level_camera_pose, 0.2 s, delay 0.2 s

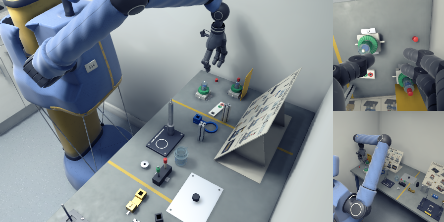R 214 747 1085, -1 100 0, 70 0 72, 45, tips 0 -34 176, 15 33 178, -15 33 178. Base. Camera 899, -1 70 72, 100 1 0
R554687521499600500570500572045t500500500i500500500m500500500 B500500500

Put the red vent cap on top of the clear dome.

R559688528499600500523500597027t500509500i500492500m500491500
